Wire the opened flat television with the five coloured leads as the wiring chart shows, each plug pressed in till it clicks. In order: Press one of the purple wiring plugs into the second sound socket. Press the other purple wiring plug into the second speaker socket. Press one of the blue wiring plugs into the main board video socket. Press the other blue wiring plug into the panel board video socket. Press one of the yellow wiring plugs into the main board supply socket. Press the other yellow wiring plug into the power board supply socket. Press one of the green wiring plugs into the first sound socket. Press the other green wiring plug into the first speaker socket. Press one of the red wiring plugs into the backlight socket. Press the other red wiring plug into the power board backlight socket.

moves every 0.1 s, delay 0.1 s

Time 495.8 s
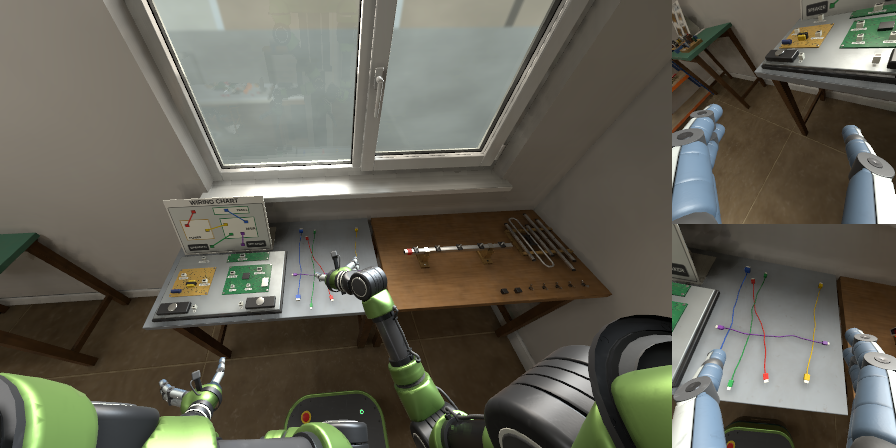C548 R500673354495573568595484525126t500425646i512574647m488574647e555656246 L396693280436552556577541550126t500575645i512426647m488426647e502637241

R499508489493501500500
hold
R500501497498500500500
R500500498
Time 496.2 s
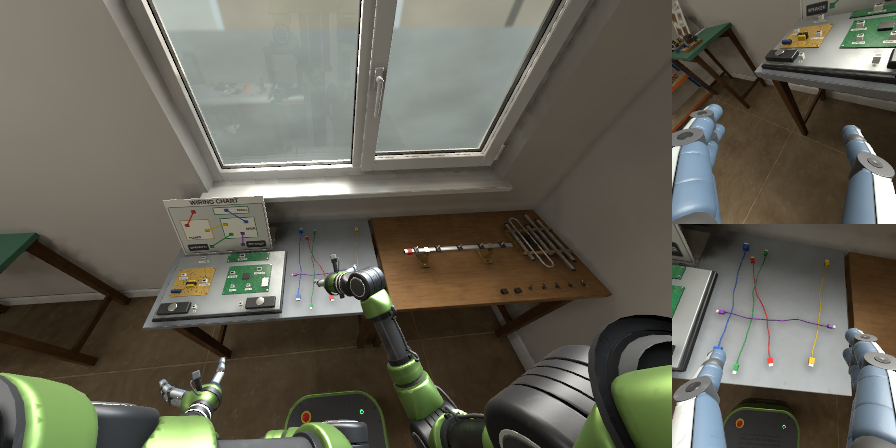C548 R500676351495578562596486525126t500425646i512574647m488574647e555656246 L396693280436552556577541550126t500575645i512426647m488426647e502637241

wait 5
R500499499
hold
hold
R499502499499500500500t500507500i500493500m500493500 L490501501501504501500t500492500i500508500m500508500
R498506500497500500500t500512500i500488500m500488500 L479502504501509502500t500488500i500512500m500512500
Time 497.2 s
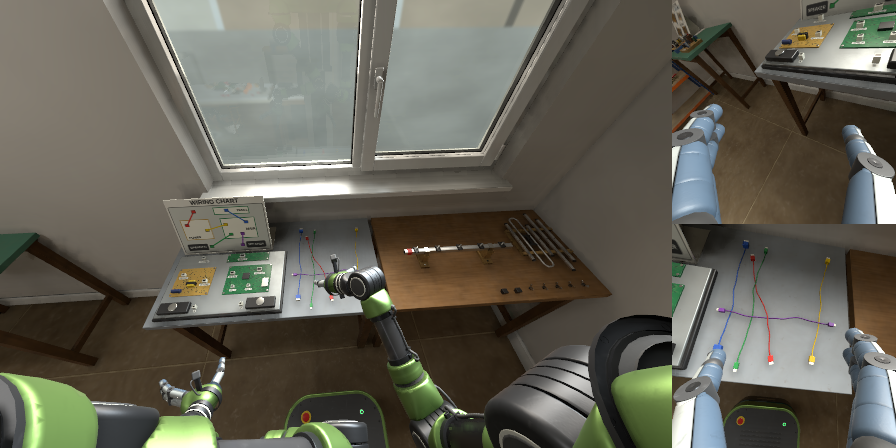C548 R500676350496579561596486525126t500425646i512574647m488574647e554656247 L396693280436552556577541550126t500575645i512426647m488426647e502637241

R497511501495500500500t500511500i500489500m500489500 L463502508502515503500t500489500i500511500m500511500
R496515503494500500500t500511499i500490499m500490499 L452502510502520503500t500489500i500511500m500511500
R496518503493500499500t500511500i500489500m500489500 L445499513501523503500t500489500i500511500m500511500
R496519503492500499500t500511500i500489500m500489500 L444495517500525504500t500489500i500511500m500511500
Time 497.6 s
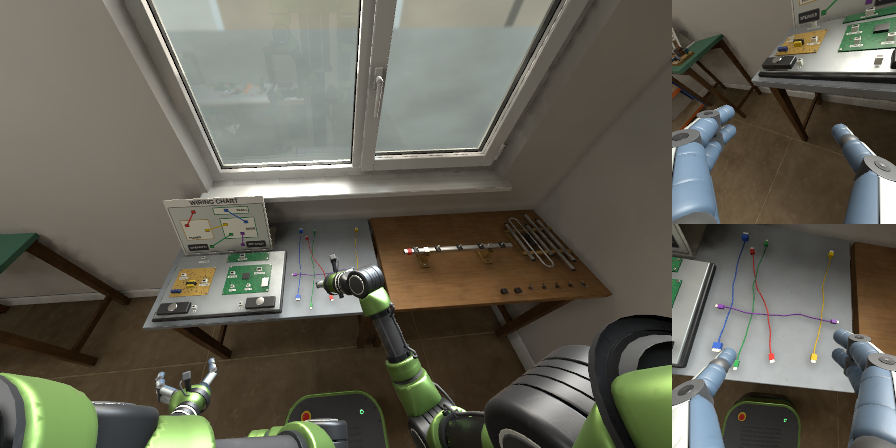C548 R499679351495581558596487526104t500439646i512560647m488560647e553656248 L387694282442550565581542541104t500561646i512440647m488440647e490644241

R496520502492500499500t500512500i500488500m500488500 L450492525498525504500t500489500i500511500m500511500
R496519502491500500500t500511497i500489497m500489497 L458490534496525504500t500489497i500511496m500511496
R497520502491500500500t500511492i500488492m500488492 L472491545494524505500t500489493i500511492m500511492
R498519502491500499500t500513485i500487485m500487485 L485493554492522505500t500488487i500513486m500513486
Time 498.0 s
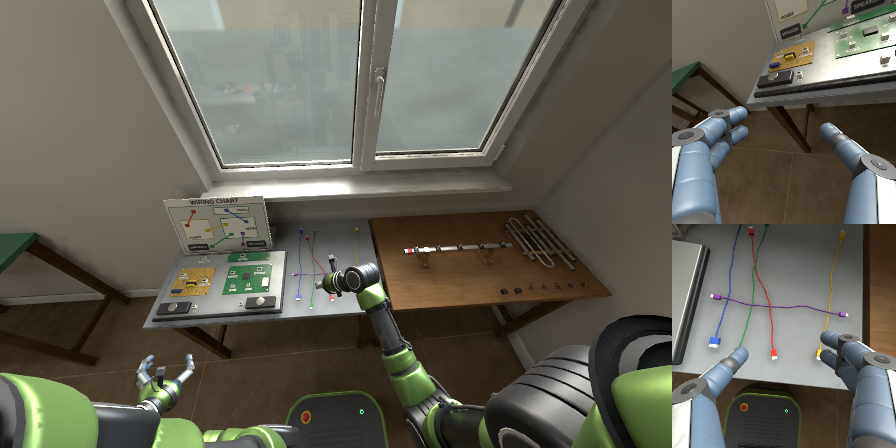C548 R498686352496587550596489527071t500455644i512543645m488543645e552656253 L370692291461549578587546514071t500545644i512457645m488457645e460655238

R498519502491500499500t500512487i500489487m500489487 L500495559492520506500t500488487i500512488m500512488
R498518501491500499500t500511492i500490492m500490492 L512496560491519507500t500489491i500511492m500511492
R498518501491501500500t500511497i500490497m500490497 L522498558492517508500t500489496i500510497m500510497
R498517500491501500500t500504499i500497499m500497499 L530499556492516508500t500491498i500506499m500506499
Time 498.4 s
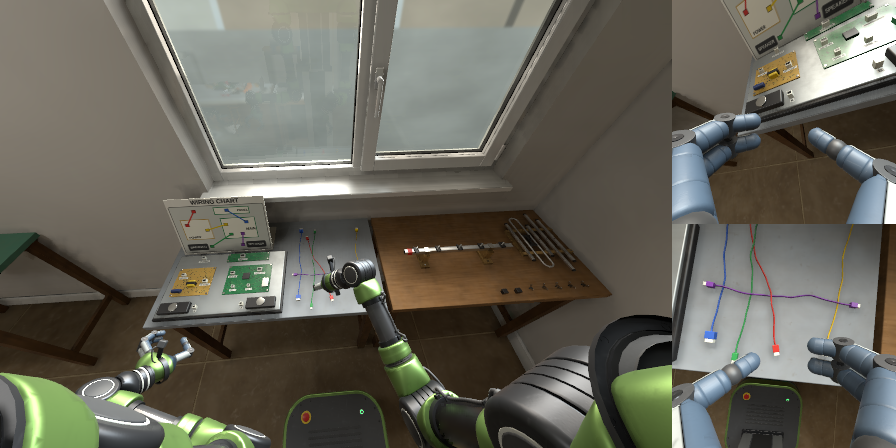C548 R497691352497591542596490528044t500469630i512530631m488530631e551656256 L369691307474553581586551493044t500532631i512470632m488470632e451656237

R498517500491500500500t500505497i500493498m500493498 L536500552493516509500i500506499m500506499
R498516500491500500500t500504500i500497500m500497500 L541500549493515509500t500499499i500501499m500501499
R498516500491500499500t500506498i500496499m500496499 L545500546493515510500t500495497i500505498m500505498
R498515500491500499500t500513494i500492497m500492497 L548500544494515511500t500497500i500503500m500503500
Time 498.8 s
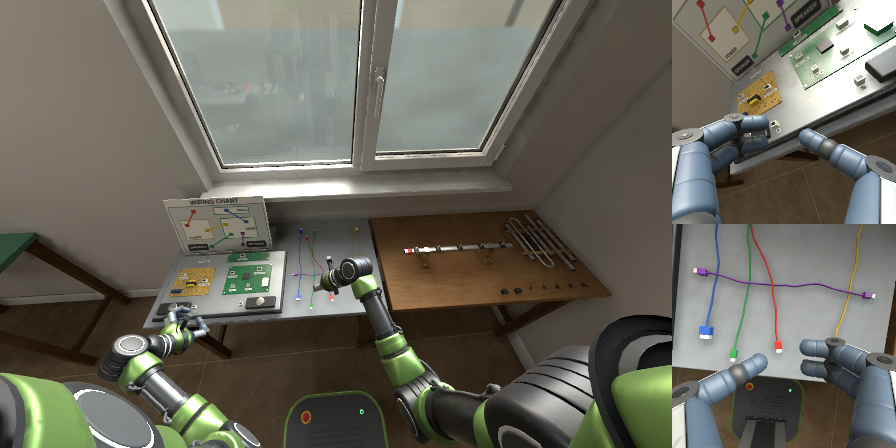C548 R496698352498595532596493528028t500477629i512522630m488522630e548655261 L381692326484559579577558472029t500523629i512478630m488478630e447656237

R499514499491500499500t500502500i500498500m500498500 L550500541495516512500t500495498i500503499m500503499
R499514499491500500500t500496503i500501502m500501502 L552500538495516512500t500500502i500501501m500501501
R499513499491501500500 L554500535496516512500t500496499i500503499m500503499
R499513499491501500500i500502501m500502501 L555499533496516513500t500501502i500500501m500500501
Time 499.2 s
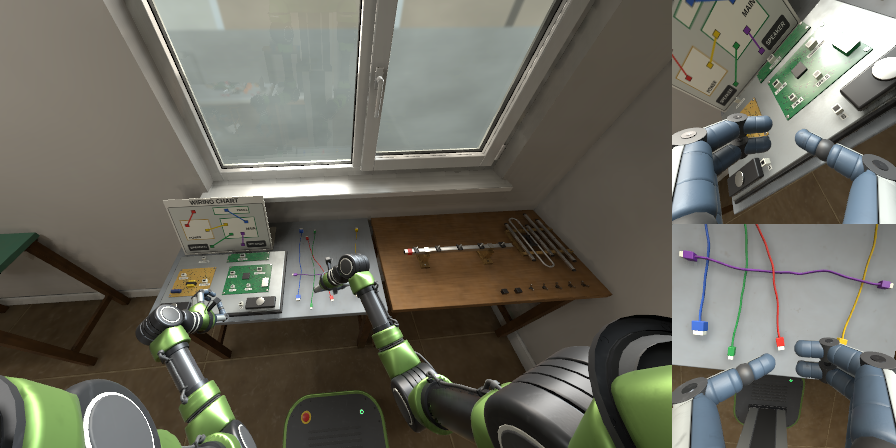C548 R496702352499597524596494529020t500481628i512519630m488519630e547655264 L394692337488562577565564459022t500519628i512481630m488481630e446656237

R499512498491501500500 L557499532497516513500
R499511498491500500500 L557498531497516514500
R500511498491500500500 L558498529498516514500t500501500
R500510498491500499500 L558497528498516515500
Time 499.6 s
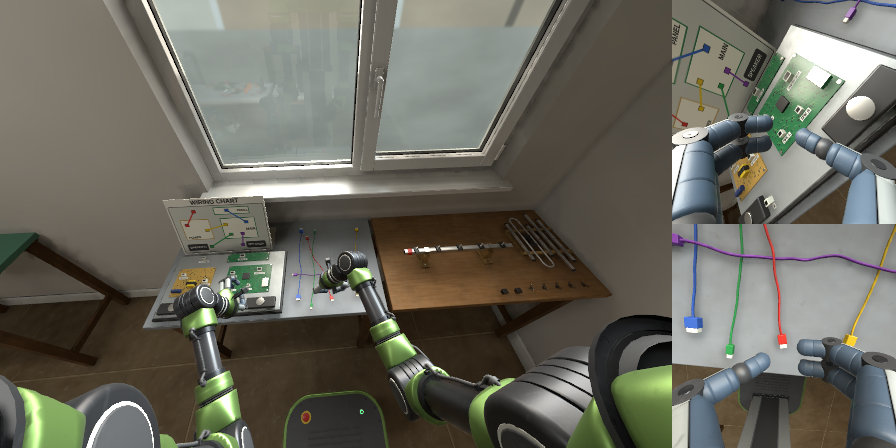C548 R495706351499599514596497528026t500478630i512521631m488521631e546654269 L411692348492564576547570446022t500520630i512481630m488481630e445656238

R500510498492500499500 L558496528499516515500
R500508498492501499500 L558495528499515515500
R500506498494501500500 L555495526499514514500
R500505498495500500500 L551495524499513513500
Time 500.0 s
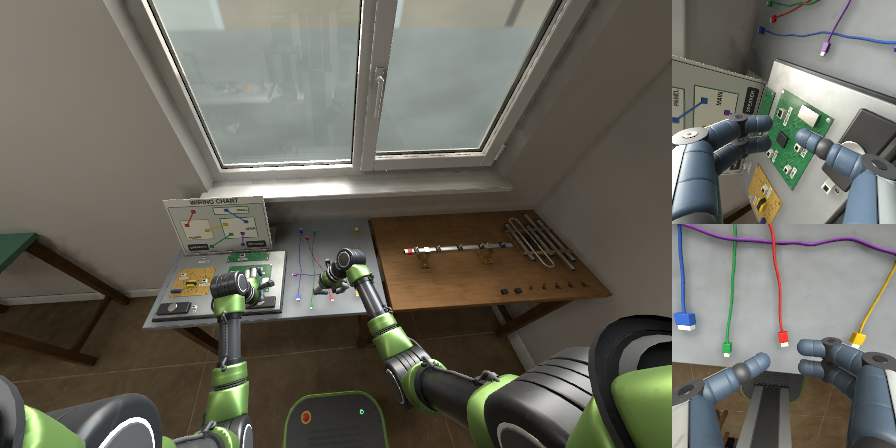C548 R495710351500600504596499528026t500478630i512521631m488521631e544652273 L431691358494565576523575438022t500520629i512481631m488481631e443656243

R500503498497500500500 L543495520500511511500
L534496516500508509500
L522497510
L511498505500503503500
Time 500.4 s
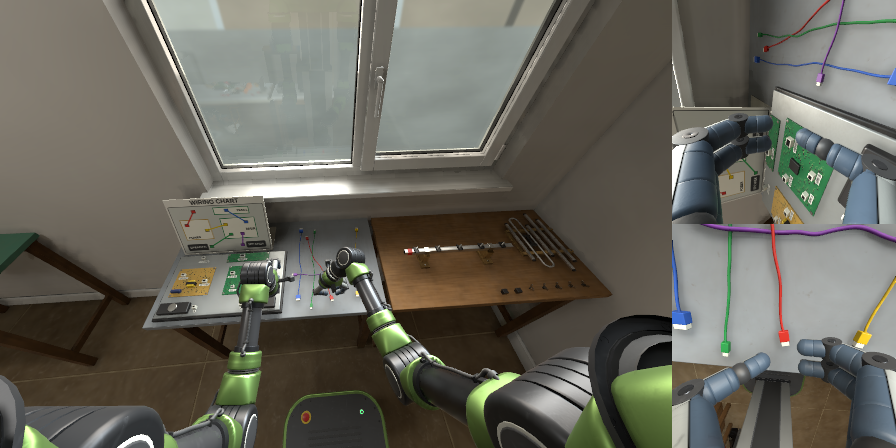C548 R495711350500600500596500528026t500478630i512521631m488521631e543652274 L444690364495564576507576436022t500520629i512481631m488481631e444656248

hold
L501499500
hold
hold
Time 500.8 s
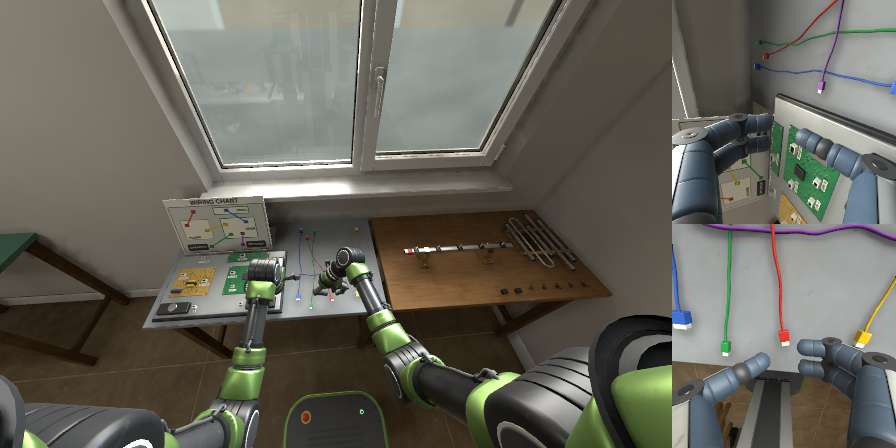C548 R495711350500600500596500528026t500478630i512521631m488521631e543652274 L446690365495565576504576436022t500520629i512481631m488481631e444656249

hold
hold
L500499498
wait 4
R501511498500498500500
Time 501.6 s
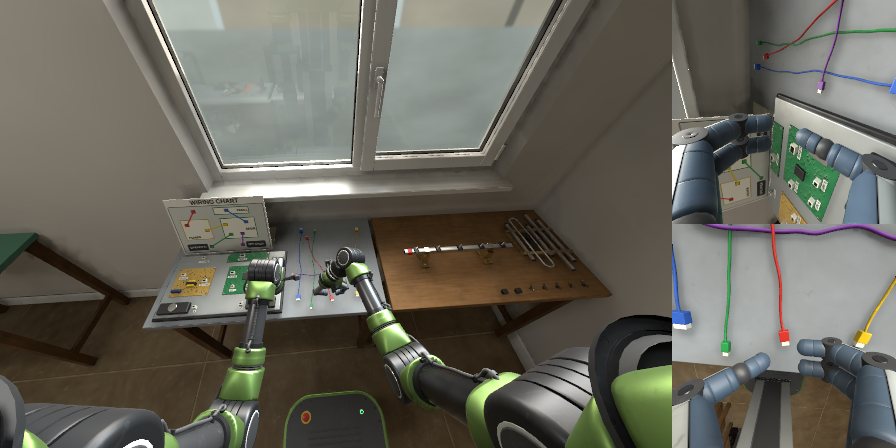C548 R495711350500600500596500528026t500478630i512521631m488521631e543652274 L446690365495564576504576436022t500520629i512481631m488481631e444656249

R501521497500497500500
R502527497500497500500
R501525498
R501517499
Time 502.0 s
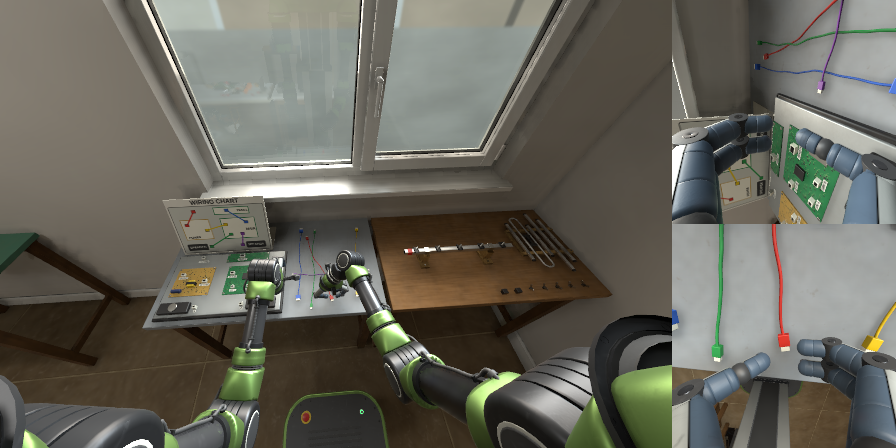C548 R495717350500600500595500530026t500478630i512521631m488521631e543652275 L446690365495565576504576436022t500520629i512481631m488481631e444656249

hold
hold
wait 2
R500501499
R500503499
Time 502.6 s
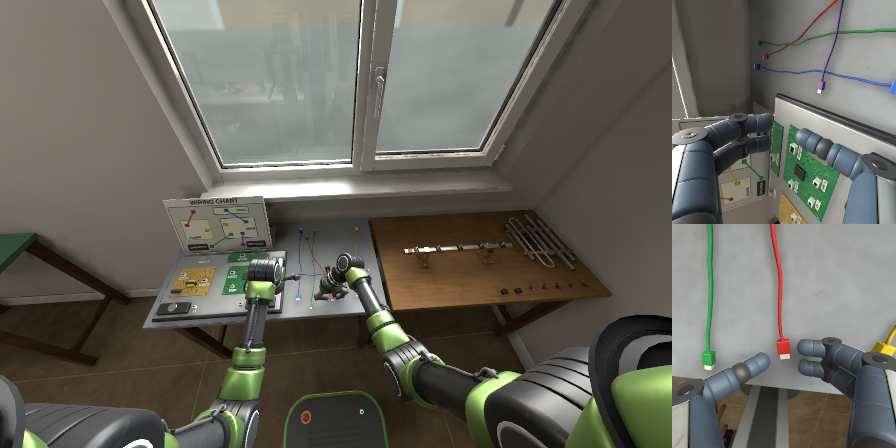C548 R495720350500600500595500531026t500478630i512521631m488521631e543652275 L446690365495564576504576436022t500520629i512481631m488481631e444656249

R500505499
R500506498
R500506499
R500506499
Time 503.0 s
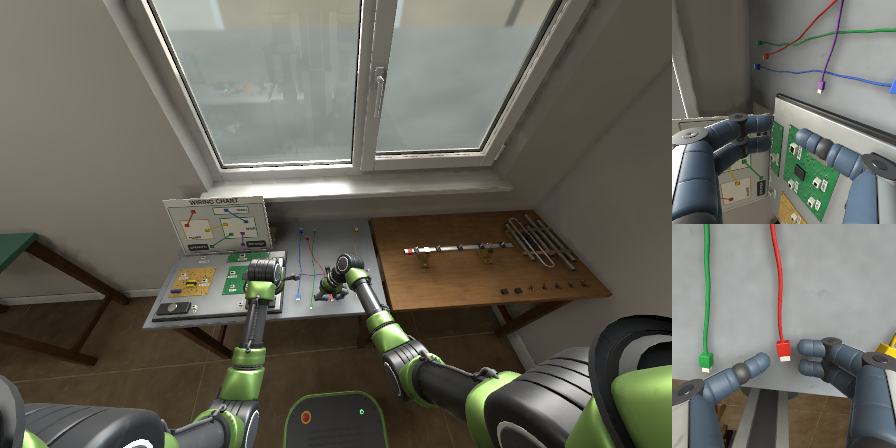C548 R495722350500600500595500531026t500478630i512521631m488521631e543652275 L446690365495565576504576436022t500520629i512481631m488481631e444656249

R500505499
R500505499
R500504499
R500504499
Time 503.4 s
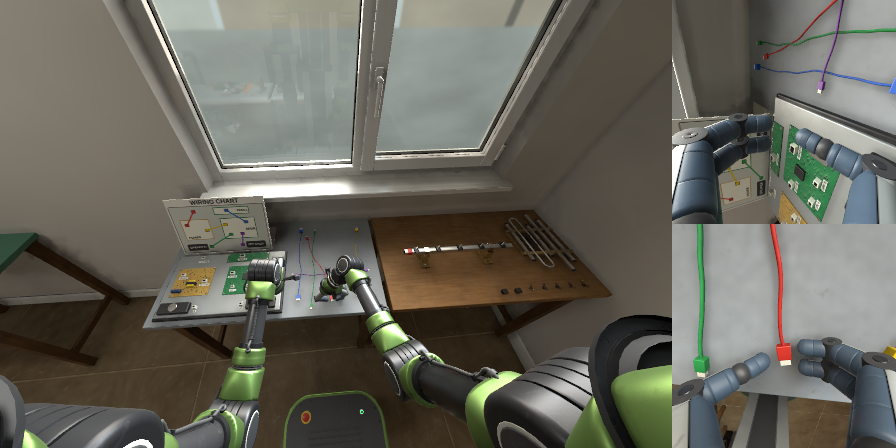C548 R495723350500600500595500531026t500478629i512521631m488521631e543651276 L446690365495565576504576436022t500520629i512481631m488481631e444656249

R500499499
hold
hold
hold
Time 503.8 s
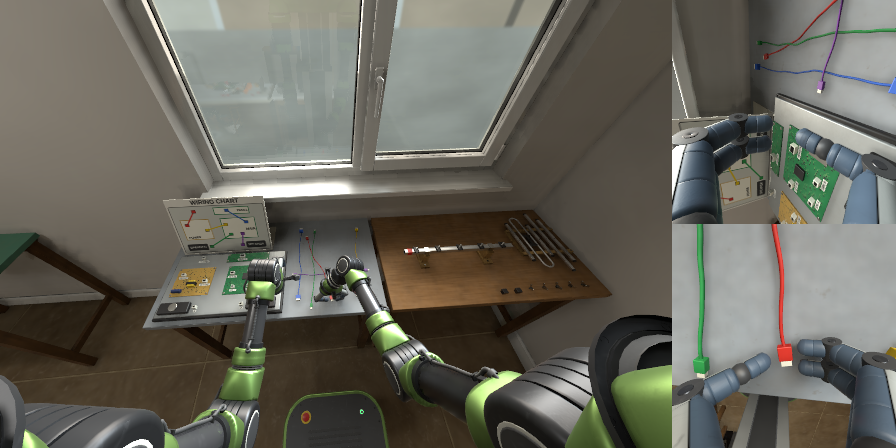C548 R495724350500600500595500531025t500478629i512521631m488521631e543651276 L446690365495564576504576436022t500520629i512481631m488481631e444656249

hold
hold
Rt500502500i500497500m500497500
R501500500t500505500i500495500m500495500
Ri500495500m500495500
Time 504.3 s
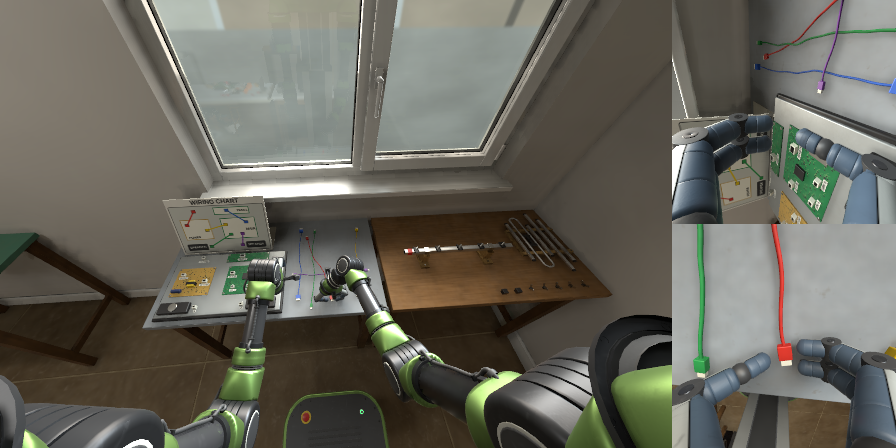C548 R495723350500600500595500531023t500479629i512520631m488520631e543651276 L446690365495564576504576436022t500520629i512481631m488481631e444656249

Rt500505500i500495500m500495500
Rt500505500i500495500m500495500
Rt500505500i500495500m500495500
Rt500505500i500495500m500495500
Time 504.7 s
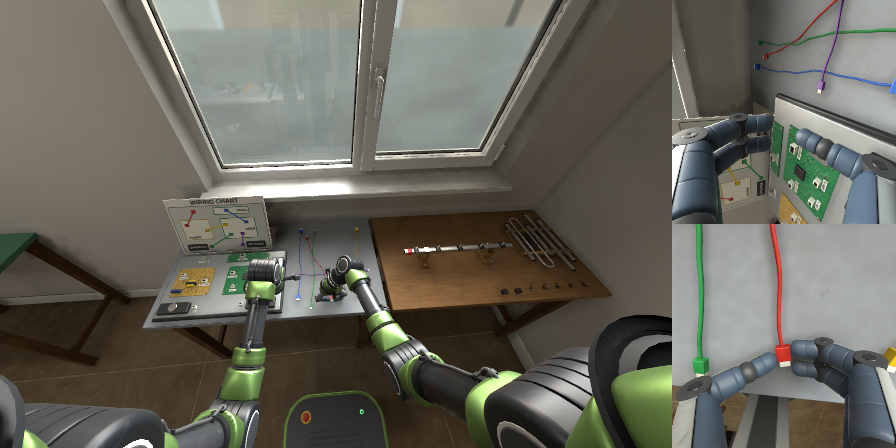C548 R495724350500600500595500531011t500485629i512514631m488513631e543651276 L446690365495565576504576436022t500520629i512481631m488481631e444656249

Rt500501500i500499500m500499500
Rt500503498i500498498m500498498
Rt500506496i500495497m500496497
Rt500508494i500493496m500494496
R500499499t500507495m500495497
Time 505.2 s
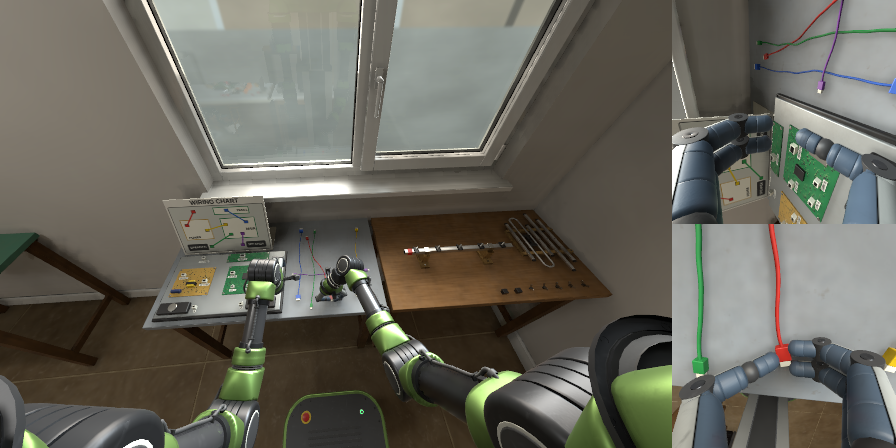C548 R495724350500600500595500531007t500487628i512512630m488512630e543651276 L446690365495565576504576436022t500520629i512481631m488481631e444656249

Rt500507496m500494497
hold
Rt500506497
hold
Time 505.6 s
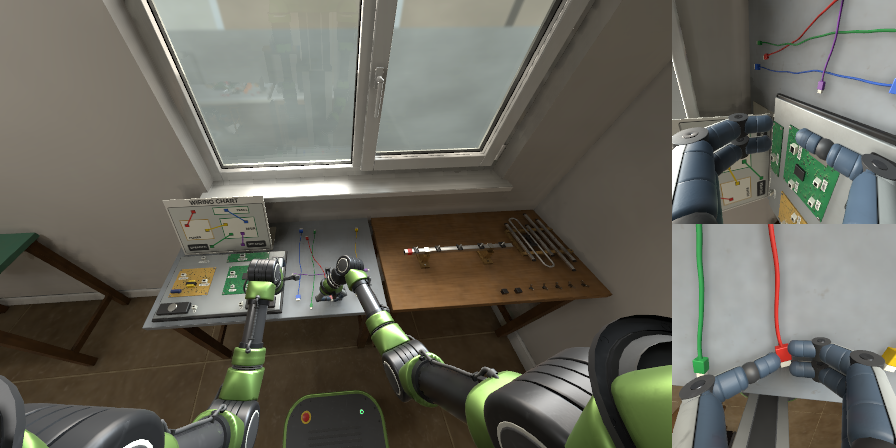C548 R495723350500600500595500531007t500488628i512512630m488512630e543651276 L446690365495564576504576436022t500520629i512481631m488481631e444656249

hold
R500496499
R500492499
R500487499
R501484499500499500500
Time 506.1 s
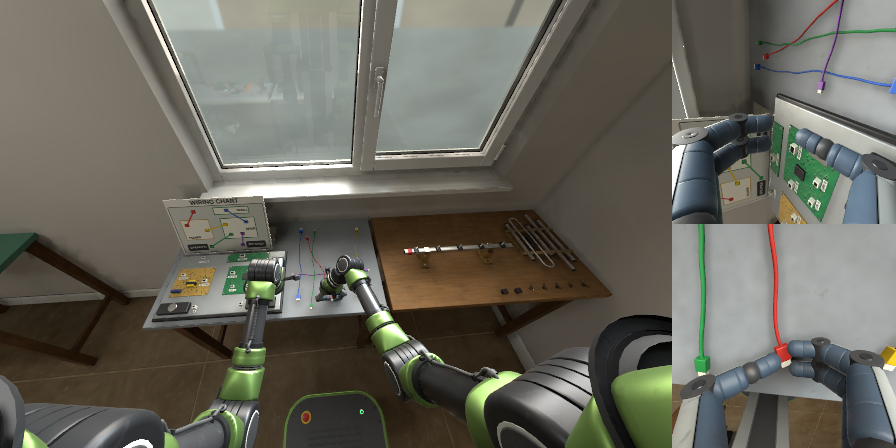C548 R495722350500600500595500531004t500490626i512512631m488511630e543652275 L446690365495565576504576436022t500520629i512481631m488481631e444656249

R504483502500496498500t500503500i500493496m500494496
R508484504501493496500
R512483509503489493500
R517482513504485491500
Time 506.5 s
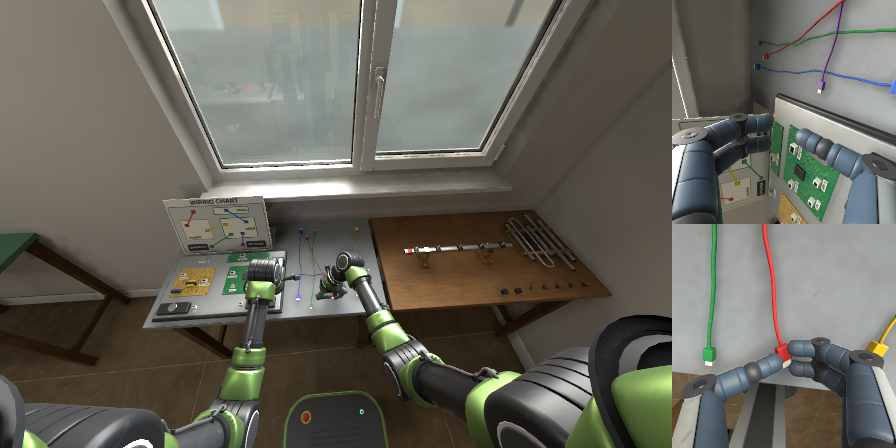C548 R496718350501600501594498534004t500490627i512512631m488512630e543651276 L446690365495564576504576436022t500520629i512481631m488481631e444656249

R521482517505482489500
R524484519506481488500
R526487521507481488500
R526489523508482488500
